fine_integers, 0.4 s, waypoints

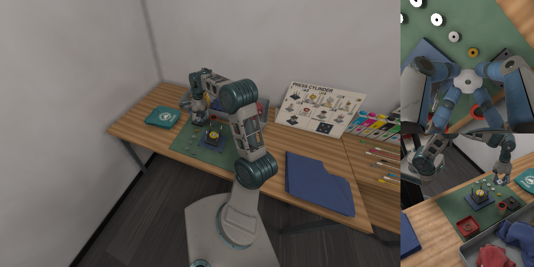R 629 51 148, 1 0 -100, 83 -55 0, 34, tips 0 -26 157, 28 0 157, 0 27 157, -25 0 158. Base. Camera 16 149 733, 64 -12 -76, -18 -98 0
62876,5065,14801,27668,14848,89,3448,0,-2623,15728,2791,0,15730,0,2725,15682,-2543,0,15797,0,0,0

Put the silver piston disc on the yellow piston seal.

57800,795,19502,27687,14833,-16,1952,0,-1689,15356,1178,0,15056,0,1313,15121,-829,0,15079,-4,0,-3
